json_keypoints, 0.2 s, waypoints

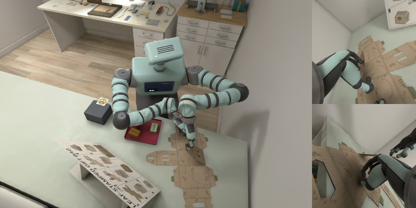R 453 118 5, 38 17 -91, 83 37 42, 0, tips 14 34 89, 17 43 91, 6 36 58. L 540 99 108, -7 -5 -100, -96 -26 8, 29, tips 13 -11 91, 13 -68 91, 5 -37 62. Base. Camera 941 -102 872, -65 7 -76, 8 100 2
{"right": {"points": [406.8, 97.5, 114.2, 444.2, 114.4, 1.0, 460.8, 121.8, 9.4], "thumb": [14.5, 34.3, 88.6], "index": [17.1, 43.2, 91.0], "middle": [5.5, 36.5, 57.7]}, "left": {"points": [548.8, 105.3, 227.4, 516.7, 93.0, 109.8, 563.7, 105.7, 105.8], "thumb": [12.8, -10.9, 90.9], "index": [13.3, -67.9, 91.4], "middle": [5.2, -36.8, 62.3]}, "base": [0.0, 0.0, 0.000]}

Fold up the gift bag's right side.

{"right": {"points": [407.4, 97.4, 109.4, 445.4, 114.4, -3.6, 461.9, 121.9, 4.8], "thumb": [15.0, 33.2, 89.2], "index": [17.2, 41.7, 90.3], "middle": [5.5, 36.5, 57.6]}, "left": {"points": [540.2, 79.2, 193.1, 514.0, 75.9, 73.5, 562.8, 79.9, 72.8], "thumb": [12.7, -10.9, 90.9], "index": [13.3, -67.8, 91.4], "middle": [5.2, -36.9, 62.4]}, "base": [0.0, 0.1, 0.000]}
